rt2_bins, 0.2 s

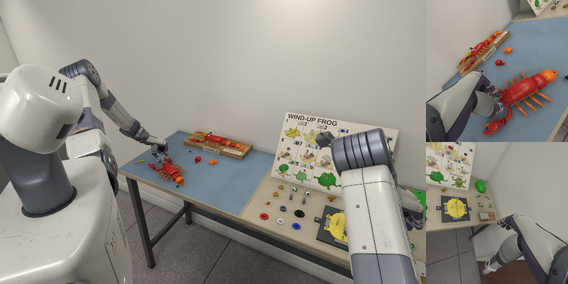R 633 -131 288, 0 0 -100, 100 0 0, 96, tips 15 -12 123, 21 106 124, 4 106 125, -13 107 122, -28 104 102. L 263 654 52, 6 -15 -99, -95 -32 -1, 5, tips 15 -32 125, 16 -59 125, 6 -44 74, -10 -40 66, -21 -39 59. Base. Camera 228 -386 685, 24 85 -48, 96 -29 -3

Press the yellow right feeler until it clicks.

0 128 128 128 128 128 128 0 128 128 128 128 128 128 128 128 128 128 128 128 128 128 128 128 128 130 128 128 128 238 128 128 128 128 128 128 128 128 128 128 128 128 128 128 128 128 128 128
